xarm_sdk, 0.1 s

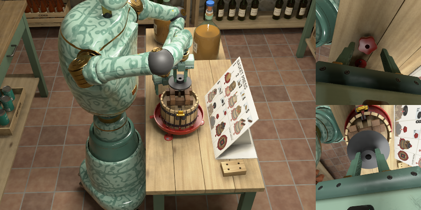R 359 35 292, 0 0 -100, 95 32 0, 33. L 238 186 55, 0 1 -100, 85 52 1, 64. Base. Camera 650 -1197 1366, -22 68 -70, 96 29 -1
right.set_servo_cartesian([358.8, 35.5, 291.5, 179.9, 0.1, 108.5])
right.set_gripper_position(252)
left.set_servo_cartesian([238.0, 186.5, 55.5, 179.7, -0.4, 121.6])
left.set_gripper_position(492)
base.move(0.0, 0.0, 0.0)

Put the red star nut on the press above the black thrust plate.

right.set_servo_cartesian([358.4, 36.1, 285.1, 179.9, 0.1, 108.5])
right.set_gripper_position(176)
left.set_servo_cartesian([239.1, 181.6, 34.1, 179.7, -0.4, 122.1])
base.move(0.1, 0.1, 0.0)
